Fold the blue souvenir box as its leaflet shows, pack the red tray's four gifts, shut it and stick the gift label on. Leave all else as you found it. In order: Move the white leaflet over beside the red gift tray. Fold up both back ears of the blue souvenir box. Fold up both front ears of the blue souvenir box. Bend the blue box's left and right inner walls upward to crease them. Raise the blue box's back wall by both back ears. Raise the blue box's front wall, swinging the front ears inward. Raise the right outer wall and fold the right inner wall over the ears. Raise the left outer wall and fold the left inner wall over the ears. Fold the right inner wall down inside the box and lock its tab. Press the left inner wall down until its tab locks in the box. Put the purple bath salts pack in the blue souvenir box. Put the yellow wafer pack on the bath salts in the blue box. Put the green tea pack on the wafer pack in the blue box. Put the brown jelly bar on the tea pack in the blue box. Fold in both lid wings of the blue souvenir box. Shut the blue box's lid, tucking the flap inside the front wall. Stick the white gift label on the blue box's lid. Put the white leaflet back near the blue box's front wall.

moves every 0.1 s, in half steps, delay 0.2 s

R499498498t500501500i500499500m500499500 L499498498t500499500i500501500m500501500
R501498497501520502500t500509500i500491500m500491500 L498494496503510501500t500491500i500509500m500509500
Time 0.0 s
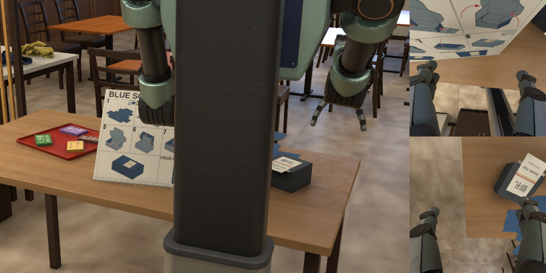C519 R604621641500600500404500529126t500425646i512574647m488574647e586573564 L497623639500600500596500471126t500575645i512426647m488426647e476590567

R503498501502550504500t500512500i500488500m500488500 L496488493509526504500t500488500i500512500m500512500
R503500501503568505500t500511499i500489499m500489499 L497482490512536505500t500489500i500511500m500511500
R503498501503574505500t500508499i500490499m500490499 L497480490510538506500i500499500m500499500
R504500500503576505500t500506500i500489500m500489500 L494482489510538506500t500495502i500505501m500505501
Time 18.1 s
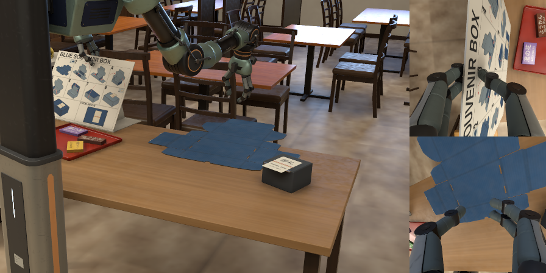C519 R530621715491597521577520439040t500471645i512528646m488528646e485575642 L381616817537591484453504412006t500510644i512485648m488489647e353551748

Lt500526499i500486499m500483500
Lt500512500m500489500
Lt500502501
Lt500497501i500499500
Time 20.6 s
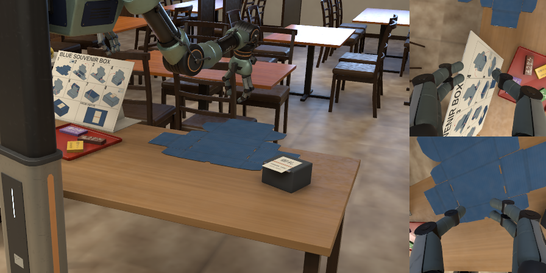C519 R530621715491597521577520439040t500471645i512528646m488528646e485575642 L411600790538592497482504402046t500532646i512469646m488469647e342570731

L589526449482448509500
L592540461481448510500
L591548471482450509500
L592550477482450509500
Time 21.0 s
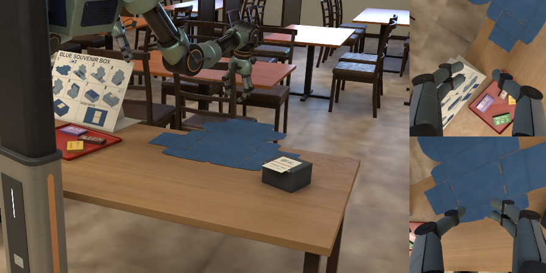C519 R530621715491597521577520439040t500471645i512528646m488528646e485575642 L429606779532595498521491403046t500532646i512469646m488469647e364580722

L591552480483450511500
L591552480485450510500
L589550480485450510500
L580548481486454507500
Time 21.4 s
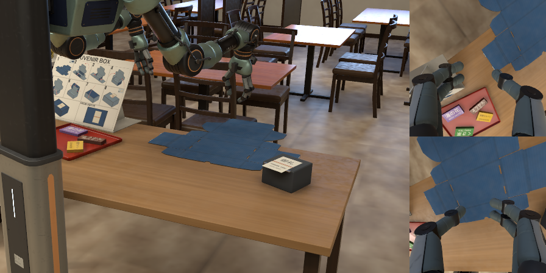C519 R530621715491597521577520439040t500471645i512528646m488528646e485575641 L452620774525597496560481422046t500532646i512469646m488469647e386579716

L550528487491472505500
L513508495498490501500
hold
hold
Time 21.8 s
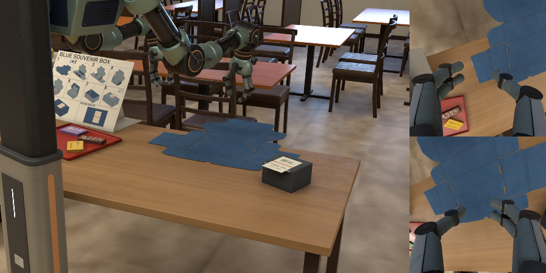C519 R530621715491597521577521439040t500471645i512528646m488528646e485575641 L462625772522597494573479435046t500532646i512469646m488469647e396575715

hold
hold
hold
L498498501
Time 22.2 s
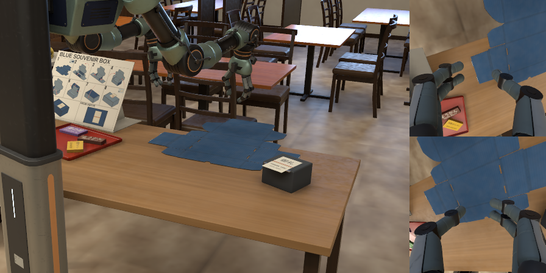C519 R530621715491597521577520439040t500471645i512528646m488528646e485575641 L461625772523597495573479435046t500532646i512469646m488469647e396575714

hold
L497498499
hold
hold
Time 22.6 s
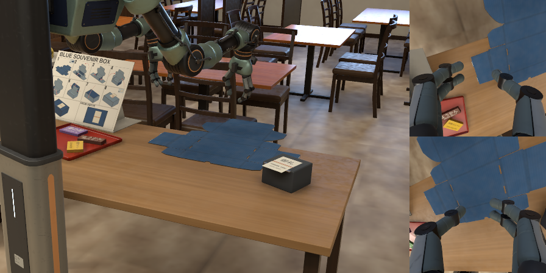C519 R530621715491597521577520439040t500471645i512528646m488528646e485575641 L461625772523597495573479435046t500532646i512469646m488469647e396575715

B501497502
B503490506
B507479512
B511468519
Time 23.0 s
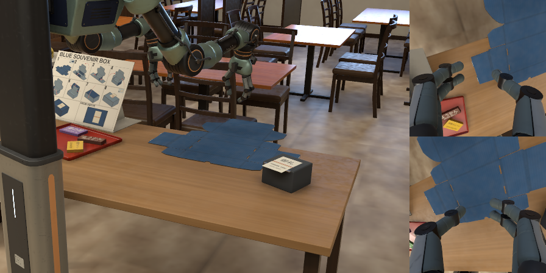C519 R530620716491597521577520440040t500471645i512528646m488528646e487575641 L461625772523597495574479436046t500532646i512469646m488469647e397575714

B515458525
B518451529
B521444533
B523440536
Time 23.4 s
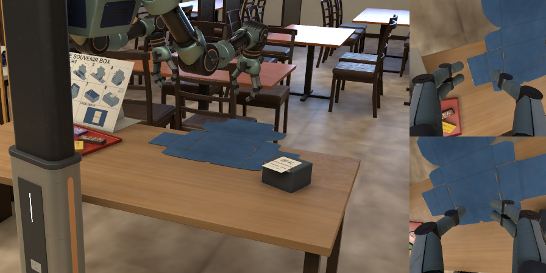C519 R541621719489597520581520446040t500471645i512528646m488528646e502575642 L468625770523597496578479441046t500532646i512469646m488469647e408575708

B523439537
B523439537
B521443535
B520447533
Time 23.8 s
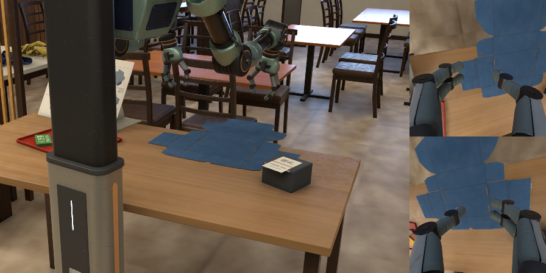C519 R557621726487597519587521455040t500471645i512528646m488528646e527575645 L479625769523597499584479450046t500532646i512469646m488469647e426575700

B517453529
B514461523
B511470518
B507480513
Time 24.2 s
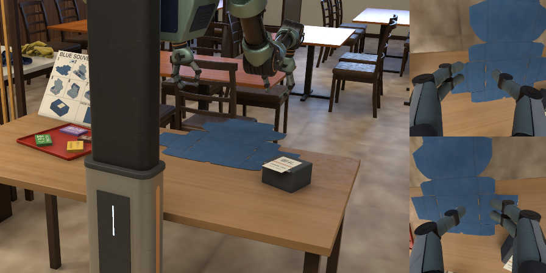C519 R570621733485597518591521463040t500471645i512528646m488528646e546575650 L488625769523597501588480458046t500532646i512469646m488469647e440575695

B503492506
hold
hold
hold
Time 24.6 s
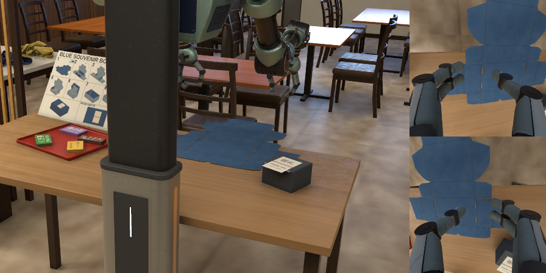C519 R572621735485597517591521465040t500471645i512528646m488528646e551575651 L489625769523597502589479460046t500532646i512469646m488469647e444575695

L502498499
hold
hold
hold
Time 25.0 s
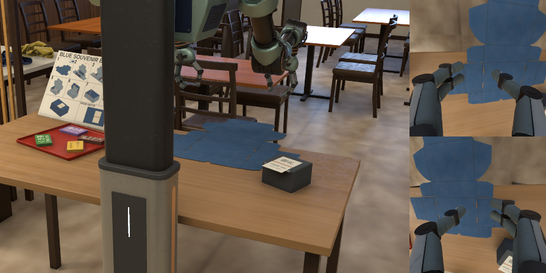C519 R571621735485597517591520465040t500471645i512528646m488528646e550575651 L489625769523597502589479460046t500532646i512469646m488469647e444575695

hold
hold
hold
R499506498e502504504 L499506498e502504504
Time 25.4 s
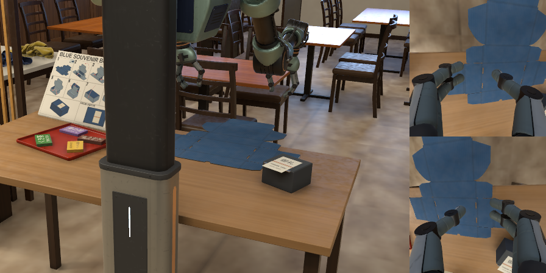C519 R571621735485597517591520465040t500471645i512528646m488528646e551575651 L489625769523597502589479460046t500532646i512469646m488469647e444575695

R501520497e502518504 L501520497e502518504
R499536498e502532504 L499536498e502532504
R499548498e502540504 L499546498e502538504
R499546498e502540504 L499546498e502538504
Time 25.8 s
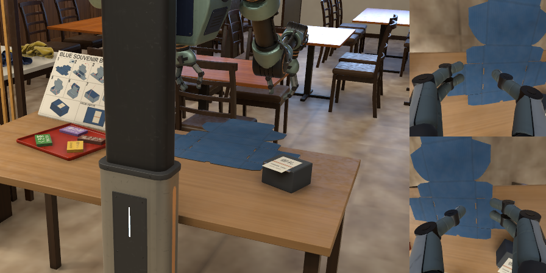C519 R571625735485597517591520465040t500471645i512528646m488528646e551579651 L489630769523597502589479460046t500532646i512469646m488469647e444579695

R499542498e502538504 L499542498e502538504
R498538496e502538504 L498538496e502538504
R498526496e502536504 L498526496e502536504
Re503520505 L499508498e503520505
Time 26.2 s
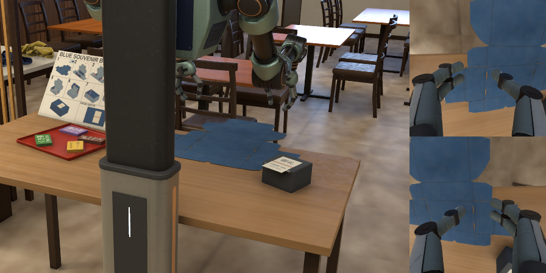C519 R571636735485597517591520465040t500471645i512528646m488528646e551589651 L489640769523597502589479460046t500532646i512469646m488469647e444588695

hold
hold
hold
hold
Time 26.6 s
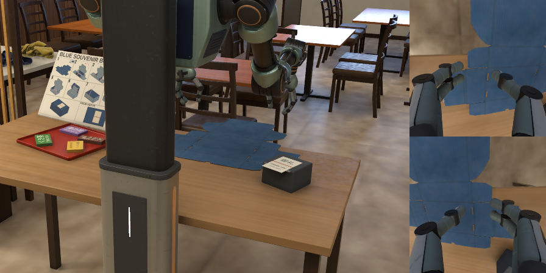C519 R571637735485597517591520465040t500471645i512528646m488528646e551591651 L489641769523597502589479460046t500532646i512469646m488469647e444591695

R502538495499500498500 L499532494501500502500
R504578491 L500564491t500492498i500505499m500506499
R503592489498500496500 L501576488502498504500t500497500i500503500m500503500
R503588489 L502572490502498504500t500491498i500507499m500507499
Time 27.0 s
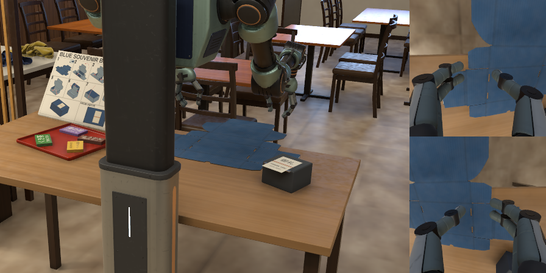C519 R572645734485598517592520465040t500471645i512528646m488528646e550592650 L489649768522597502589480460044t500531645i512470646m488470646e444592694

R500586491501500497500 L501572488t500501500i500500501m500500501
R500578491 L502568490501498502500t500502501
R498562496 L503558494
R497550499 L503546496
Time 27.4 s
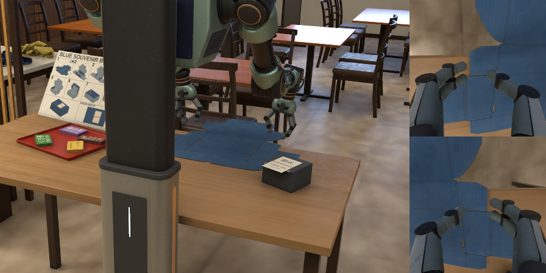C519 R572664733487598516592518465040t500471645i512528646m488528646e550592650 L489665767520598502590482461037t500527645i512473647m488474647e445592694

R497532499 L501532497m500499500
R496520497 L498520496
R496514497 L500514496
R495512498498500501500 Lm500497501
